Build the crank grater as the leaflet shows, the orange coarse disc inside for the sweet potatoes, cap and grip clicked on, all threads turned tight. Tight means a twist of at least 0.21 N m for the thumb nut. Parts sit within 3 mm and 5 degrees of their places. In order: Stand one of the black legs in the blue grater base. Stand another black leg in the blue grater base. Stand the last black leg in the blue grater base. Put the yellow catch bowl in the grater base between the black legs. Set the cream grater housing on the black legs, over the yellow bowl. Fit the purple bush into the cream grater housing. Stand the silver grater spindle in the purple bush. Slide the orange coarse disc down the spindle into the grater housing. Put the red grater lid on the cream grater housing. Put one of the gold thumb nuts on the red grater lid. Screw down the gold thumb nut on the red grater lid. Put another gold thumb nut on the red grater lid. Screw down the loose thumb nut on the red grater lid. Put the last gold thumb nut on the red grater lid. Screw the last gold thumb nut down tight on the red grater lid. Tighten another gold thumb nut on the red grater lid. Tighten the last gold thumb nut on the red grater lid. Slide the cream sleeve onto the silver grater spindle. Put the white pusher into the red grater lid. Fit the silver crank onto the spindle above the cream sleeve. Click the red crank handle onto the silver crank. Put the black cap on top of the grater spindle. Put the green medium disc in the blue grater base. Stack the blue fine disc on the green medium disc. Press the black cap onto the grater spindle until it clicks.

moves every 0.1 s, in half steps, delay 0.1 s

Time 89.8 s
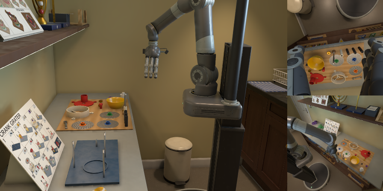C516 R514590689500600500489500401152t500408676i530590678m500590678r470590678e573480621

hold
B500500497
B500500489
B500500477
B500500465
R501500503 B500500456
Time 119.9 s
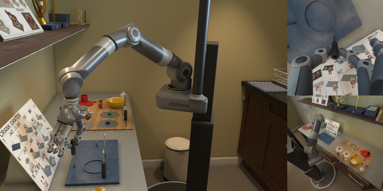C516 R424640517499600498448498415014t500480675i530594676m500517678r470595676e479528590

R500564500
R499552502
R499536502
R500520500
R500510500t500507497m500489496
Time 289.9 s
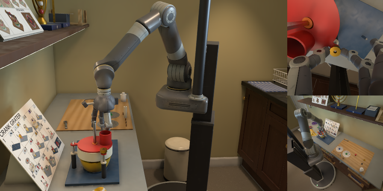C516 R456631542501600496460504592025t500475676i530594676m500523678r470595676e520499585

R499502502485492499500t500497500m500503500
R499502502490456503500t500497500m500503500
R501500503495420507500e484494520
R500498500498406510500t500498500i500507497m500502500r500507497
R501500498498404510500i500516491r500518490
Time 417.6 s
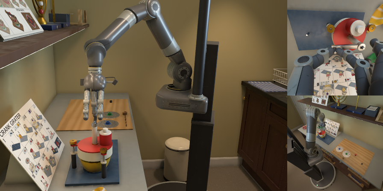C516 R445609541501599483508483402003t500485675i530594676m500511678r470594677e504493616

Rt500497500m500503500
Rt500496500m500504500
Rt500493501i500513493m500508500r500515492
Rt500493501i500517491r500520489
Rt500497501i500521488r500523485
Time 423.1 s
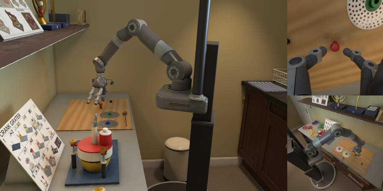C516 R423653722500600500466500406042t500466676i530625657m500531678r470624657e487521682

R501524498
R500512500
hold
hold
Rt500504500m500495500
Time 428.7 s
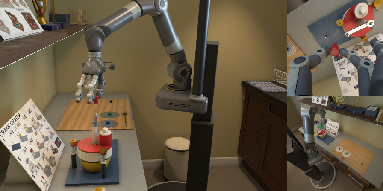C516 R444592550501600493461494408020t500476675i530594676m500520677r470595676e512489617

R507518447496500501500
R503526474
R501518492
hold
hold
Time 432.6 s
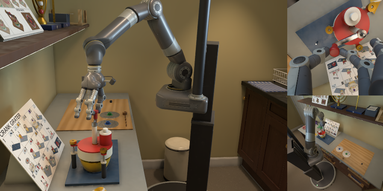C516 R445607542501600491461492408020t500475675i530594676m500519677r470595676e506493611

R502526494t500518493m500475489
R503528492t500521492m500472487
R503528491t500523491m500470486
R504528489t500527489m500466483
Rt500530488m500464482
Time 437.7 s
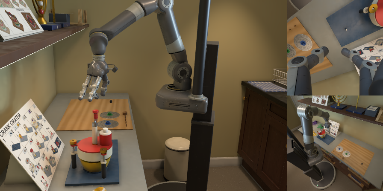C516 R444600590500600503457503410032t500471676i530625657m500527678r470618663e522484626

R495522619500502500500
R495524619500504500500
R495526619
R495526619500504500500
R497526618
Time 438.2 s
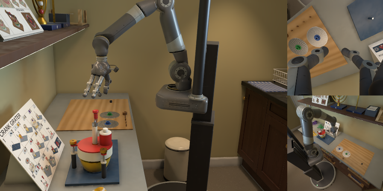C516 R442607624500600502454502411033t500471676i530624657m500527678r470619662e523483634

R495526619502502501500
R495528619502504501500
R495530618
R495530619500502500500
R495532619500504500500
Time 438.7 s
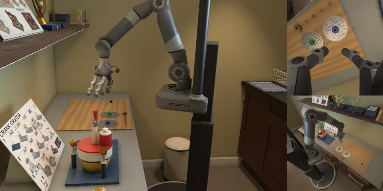C516 R441615657501600501452501412033t500471676i530624657m500527678r470619662e517485642

R495532618
R496532616502502501500
R495532618502504501500
R495534618
R495536618499502502500e462534552
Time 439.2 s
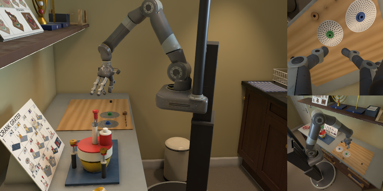C516 R440624687501600501450501414033t500471676i530624657m500527678r470619662e509491652

R495536618499504502500
R495536618
R496536616502502501500
R494536615502502501500
R494536615501504503500
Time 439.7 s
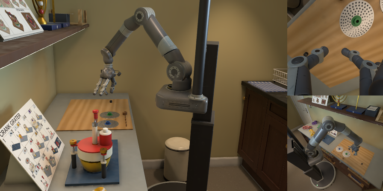C516 R438635723501600500448501415033t500471676i530624657m500527678r470619662e497505673

R495538618501504503500
R496540616
R494542611502502501500
R495544596
R495546577501502503500
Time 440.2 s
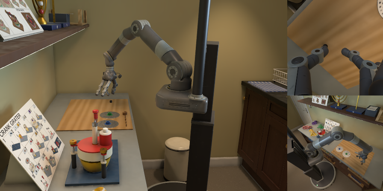C516 R437647754501600500445500416033t500471676i530624657m500527678r470619662e493525692

R497544550
R497536525
R496520505502500501500
hold
hold
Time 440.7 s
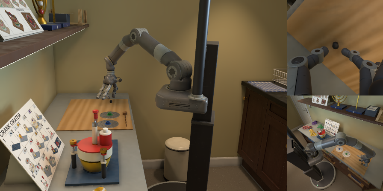C516 R437655761500600500445500417033t500471676i530624657m500527678r470619662e491533698

R500498500
R500502500
R498512499
R499524497
R499532497
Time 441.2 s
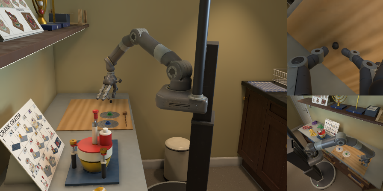C516 R436657761500600500445500417033t500471676i530624657m500527678r470619662e491535698

R500534500
R500524500
R500512500
R500504500
hold
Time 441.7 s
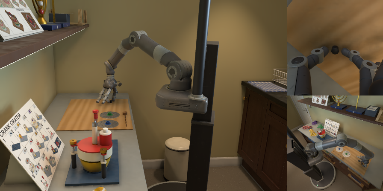C516 R436662761500600500445500417032t500471676i530624657m500527678r470619662e490538699

Rt500505500m500496500
Rt500508500m500493500
Rt500506498i500498502m500492497r500505496
Rt500512496i500493506m500484494r500501499
Rt500515495m500479492r500496503
Ri500492506m500483494r500492506
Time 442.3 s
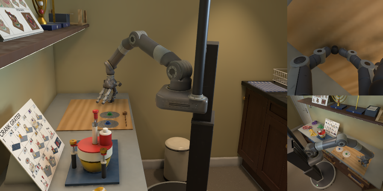C516 R436663761500600500445500417015t500479674i530620661m500517675r470619662e490538699

Rt500509497i500492506m500487496r500494505
Rt500504499i500492506m500493498r500496502
Rt500503499i500492505m500495498r500498501
R500494500i500492505r500497502
R500488500i500492505m500494498r500494504
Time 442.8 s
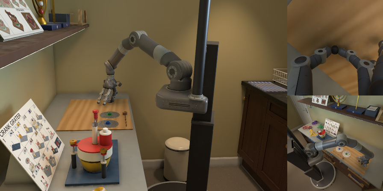C516 R436663761500600500445500417015t500479675i530608670m500518676r470608670e490537699

R500478500t500504499i500492504m500493498r500495503
R500474500r500498501
R500478500
R500486500i500495502r500499500
R500492500
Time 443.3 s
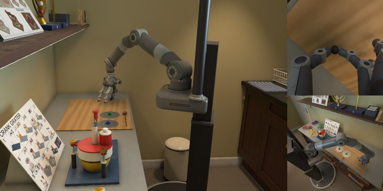C516 R436657761500600500445500417015t500479675i530599674m500517676r470604673e491534698

Rt500505499r500497501
Rr500496502
Rm500493498r500495502
hold
Rm500492498r500496501
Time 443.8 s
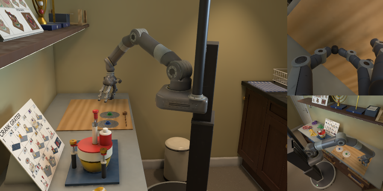C516 R436656761500600500445500417015t500479675i530595676m500518677r470597675e491534698

hold
R501500498
hold
hold
hold
R501488485
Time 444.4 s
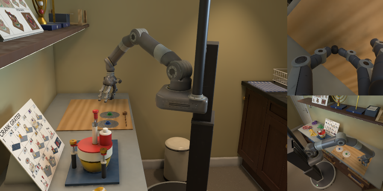C516 R436656761500600500445500417015t500479675i530595676m500517677r470595676e491534698

R502476467
R503468439e501448462
R504468414e502436448
R504466397498500499500t500507498m500490497e507432441
R505466387t500508497m500488495
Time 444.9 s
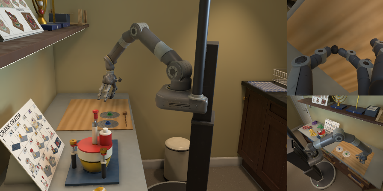C516 R437650745500600500445500417015t500479675i530595676m500517677r470595676e492519686

R505466382497500501500t500507498m500490496r500500501
R505464381t500508497m500488495
R505464381t500509497m500486495
R505464382t500508498m500488496
R505464382t500509497m500486495
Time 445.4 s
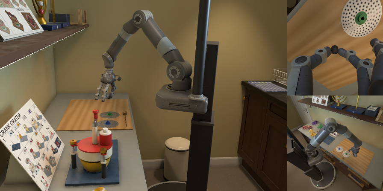C516 R438640712498600500445499417014t500479675i530595676m500517677r470595677e498502668

R505464382496500499500t500511496m500484493
R504464384t500506498i500499501m500491497r500499500
R504464384498500499500t500508497m500488495
R505464382t500509497m500486495
R505464382498500499500t500508497m500488495
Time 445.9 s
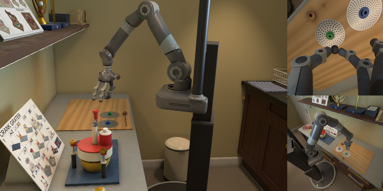C516 R440630679498600499445498417014t500479676i530594677m500517677r470594677e508491651

R505464382t500506498m500490496
R505464382t500508497m500488495
R505464382497500501500t500509497m500486495r500501500
R506466383t500508497m500488495
R506466383t500506498m500490496
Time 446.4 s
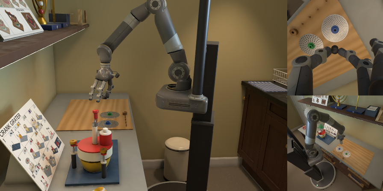C516 R441620646497600498444497417014t500479676i530594677m500517677r470594677e518485639

R505466382t500505498m500491497
R507468381
R507468381t500506498i500500499m500490496
R506468383t500508497m500488495
R505468382t500509497m500486495
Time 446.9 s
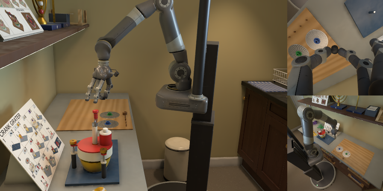C516 R443610613497600498444497417015t500479676i530593677m500517677r470595677e523483631

R505468381496500501500t500511496i500501500m500484493
R507470381t500512495m500482492
R509472382t500513495m500480491
R507474381t500512496m500482493
R505476381t500513495m500480491
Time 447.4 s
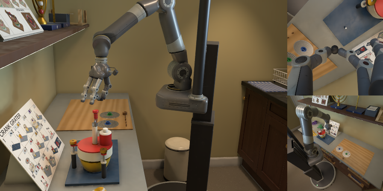C516 R445602580497600497444496417014t500480675i530595676m500517677r470595677e521484624

R508478379e479514458
R508482379
R507486377497498501500t500512496m500482493
R504494378t500513495m500480491
R505500382497500501500
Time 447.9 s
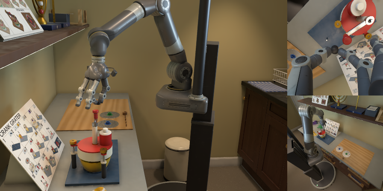C516 R447597546497600497445496417014t500480675i530595676m500517677r470595677e513490610

R505510393
R503518410497500503500
R501526439
R502526467
R500516489t500511496m500483493
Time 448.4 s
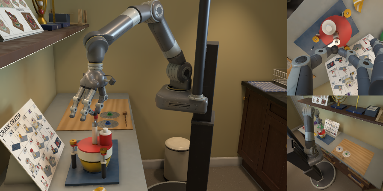C516 R448601521496600496445494417013t500480675i530595676m500516677r470595677e506498598

R500504500t500509497m500485494r500499500
Rt500505498i500499500m500492497
hold
hold
R499504502i500501500
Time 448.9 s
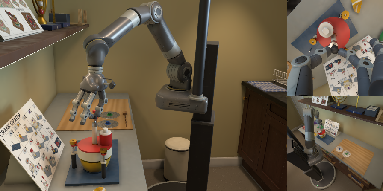C516 R448603521496600495445494417015t500479675i530593676m500517677r470594677e506498598

R501508503
R501512503
R500512500
R500512500
R500510500
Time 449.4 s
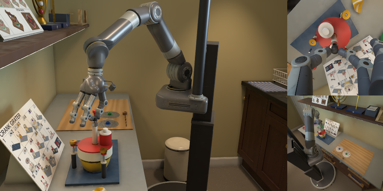C516 R448606521496600495445494417015t500479675i530595676m500517677r470594677e505499598

R500508500
R501506503
hold
hold
hold
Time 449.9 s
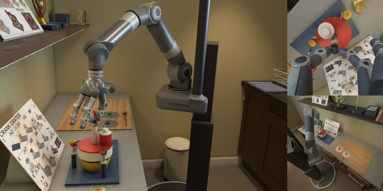C516 R448607521496600495445494417015t500479675i530595676m500517677r470594677e505499598

hold
R499500497
R499500496
R499500496503500499500
R499500496504500499500
R498502495
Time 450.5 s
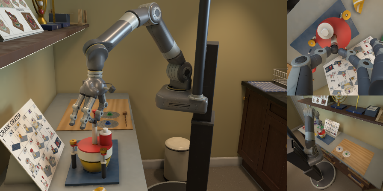C516 R448607520496600497445495417015t500479675i530595676m500517677r470594677e504500596

R499504497t500504499m500493498r500501500
R500504500t500501499m500498499r500501500
Rt500499500m500501500r500499500
Rt500498500m500502500r500499500
Rt500497500m500503500
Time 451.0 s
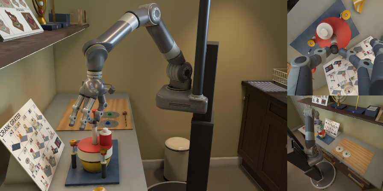C516 R448608520496600497445495417018t500478675i530595676m500519677r470593677e504501596

Rm500502500
hold
hold
hold
hold
hold
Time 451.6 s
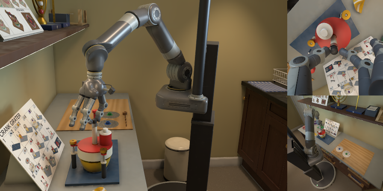C516 R448608520496600497445495417022t500475675i530595676m500520677r470593677e504501596

hold
hold
hold
R500494500501500498500
R500486500501500496500
R499478502503500497500
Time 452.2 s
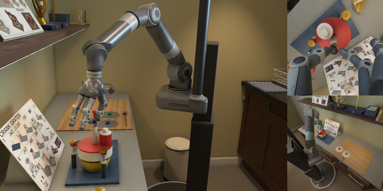C516 R448606520498600498445497417022t500475675i530595676m500520677r470593677e504501596

R501472503503500497500i500507497m500501500r500507497
R502476501503500497500i500516491m500502500r500516492
R500482500503500497500i500520488r500517491
Ri500519487m500502501r500516490
Ri500514490r500514490
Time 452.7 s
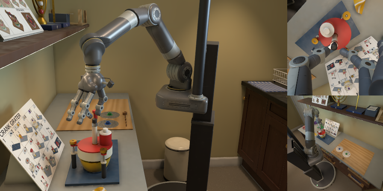C516 R448601520500600500445500417024t500475675i530615665m500522677r470612667e504501595

Rt500499501i500509493r500512490
Rt500504500i500505495m500495500r500509493
hold
Rt500505500m500495500
Rt500504500m500495500
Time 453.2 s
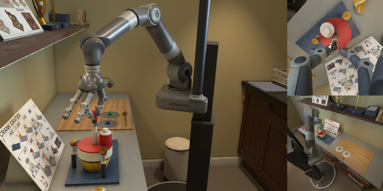C516 R448601520500600500445500417017t500479676i530620661m500519678r470625657e504501595

Rt500504500m500495500
Rt500505500m500495500
Rm500495500
Rt500504500m500495500
Rt500504500m500495500
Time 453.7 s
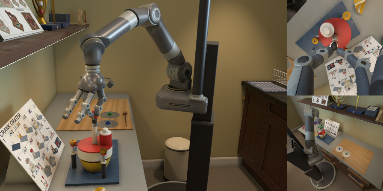C516 R448601520500600500445500417004t500484676i530619662m500511678r470625657e504501595

Rt500504500m500495500
Rt500504500
R500504500t500504500
R500508500t500504499i500505496m500492497r500499501
R500512500t500508497i500499501m500486494r500493506
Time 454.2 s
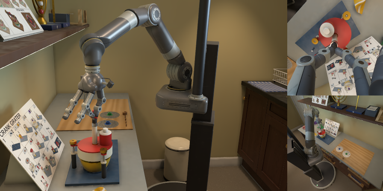C516 R448602520500600500445500417000t500488676i530620661m500508679r470625657e503501595

R500514500t500503499i500494505m500494498
R499514502i500495504m500495498r500492506
R501518503t500505498i500498501m500491496r500494505
R499522502i500503498r500496503
R500524500i500505496r500499500
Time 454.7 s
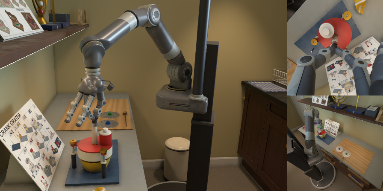C516 R448604520500600500445500417000t500489676i530613667m500508679r470615665e503502594

R500530500i500507495r500503498
R499530502r500503498
Ri500504497r500502499
R499526502r500503498
R499518502
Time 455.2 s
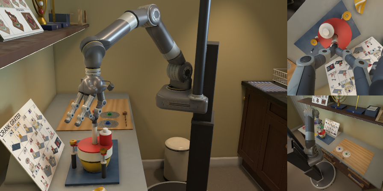C516 R448604520500600500445500417000t500489675i530620661m500509679r470617664e503502594

R497506501
R497492501
R499476502t500503499i500502498m500492497r500503497
R502464501t500498499i500504497m500501498r500504496
R502466501t500491500i500505496m500510500r500505496
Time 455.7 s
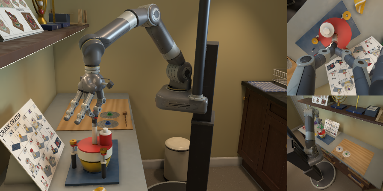C516 R448600520500600500445500417000t500488676i530619662m500508678r470618663e504501595

R500476500t500490500m500513500r500507494
R498486499i500503497
hold
Ri500503497
Rt500499500i500504496
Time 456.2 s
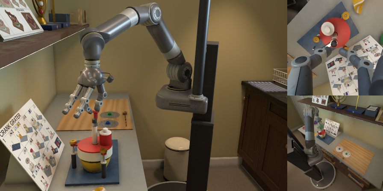C516 R448596520500600500445500417019t500478676i530622660m500520678r470625657e505500596

hold
R501490503
R500474506
R500468523t500491500m500508500
R499480549500502500500
R499496574t500493500
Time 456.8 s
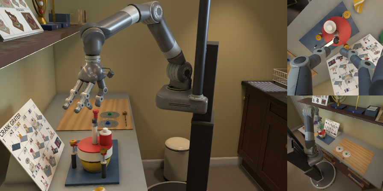C516 R448591525500600500444500417030t500472676i530622659m500526678r470625657e507496600

R497512597500502500500
R496522611500502500500
R497526618501504498500
R497530618
R496532616500502500500
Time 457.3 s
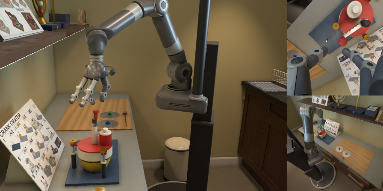C516 R447597555500600500442500418036t500469676i530622659m500528678r470625657e515488615

R496532616500504500500
R498532616
R498534616503502499500
R496536616503504499500
R496536616
